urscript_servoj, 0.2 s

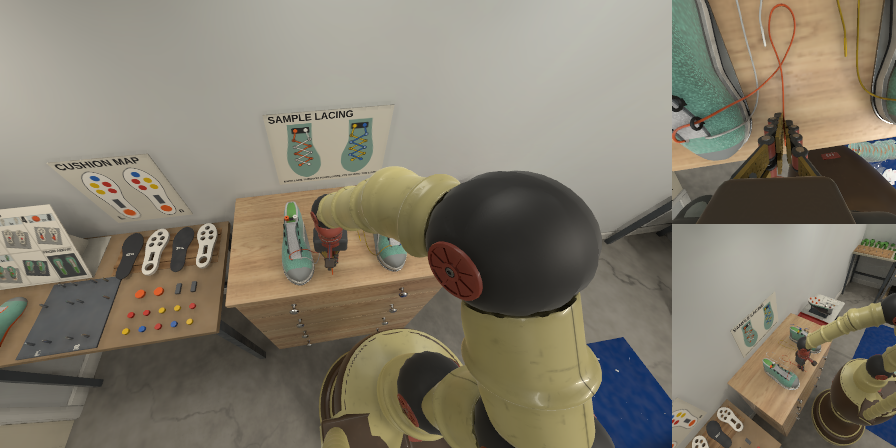R joints -20 -15 47 107 -2 39 29, 409 140 998, 2 -2 -100, -12 -99 2, 2. Torso joints 252. Camera 43 188 1733, 57 -9 -82, -16 -99 1
servoj([-0.3577, -0.2547, 0.8240, 1.8743, -0.0362, 0.6801, 0.5088])
rq_move(251)
set_torso([0.252])

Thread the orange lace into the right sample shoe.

servoj([-0.4172, -0.2704, 0.8054, 1.8585, -0.1243, 0.7158, 0.9151])
rq_move(255)
